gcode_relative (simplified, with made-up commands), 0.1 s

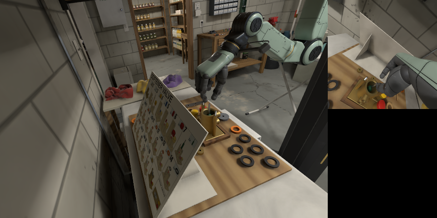R 464 247 188, 7 5 -100, 86 50 8, 7, tips 19 37 148, 21 75 150, 8 52 89, -14 49 79. Base. Camera 499 752 476, 24 -80 -55, -97 -20 -13

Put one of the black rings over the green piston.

G91 G1 X0.0 Y0.0 Z0.0 A0.0 B0.0 C0.0 S30.3
M100 (thumb) 0.0 -15.0 2.0
M100 (index) 1.0 16.0 1.0
M100 (middle) -1.0 5.5 21.5
